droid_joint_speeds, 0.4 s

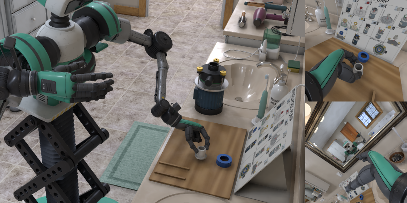R joints 21 52 40 117 -80 67 -111, 426 -334 585, 31 95 -4, 95 -31 6, 96, tips 15 -12 123, 21 106 124, 4 106 125, -13 107 122, -28 104 102. L joints 57 53 -92 109 -5 -68 160, 531 188 56, 59 -38 -71, -55 -84 -1, 26, tips 16 -26 124, 24 -68 125, 7 -67 125, -10 -41 62, -21 -40 56. Torso joints 282. Base. Camera 1015 -1106 1077, -41 75 -51, 87 50 4

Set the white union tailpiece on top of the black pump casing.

[0.00, 0.00, 0.00, 0.00, 0.00, 0.00, 0.00, 0.00, 0.000, 0.000, 0.000, 0.000, 0.000, 0.000, 0.000, 0.000, 0.000, 0.000, 0.000, 0.000, 0.000, 0.000, 0.000, 0.08, 0.12, 0.11, 0.22, 0.17, -0.10, -0.16, 0.89, -0.002, 0.003, 0.001, 0.000, 0.000, 0.000, 0.000, 0.000, 0.000, 0.000, 0.000, -0.007, -0.001, -0.001, -0.005, 0.000, 0.000, 0.000, 0.000]
